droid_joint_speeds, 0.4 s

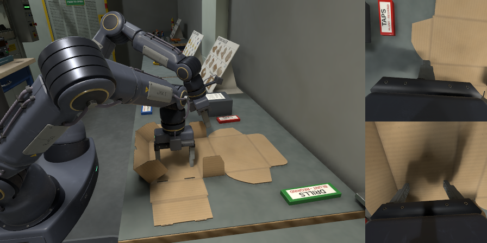R joints 2 46 37 97 -49 65 -35, 455 -50 15, 0 0 -100, 100 5 0, 90. L joints -3 41 18 84 -47 53 43, 590 125 57, 30 1 -95, 5 -100 0, 0. Torso joints 450. Base. Camera 432 -674 462, 7 90 -43, 99 -10 -3

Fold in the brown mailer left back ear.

[0.00, -0.01, 0.00, 0.00, 0.00, 0.00, 0.00, 0.18, 0.00, -0.36, 0.10, 0.41, 0.01, 0.01, 0.17, 1.00, -0.002, 0.000, 0.000, 0.000]
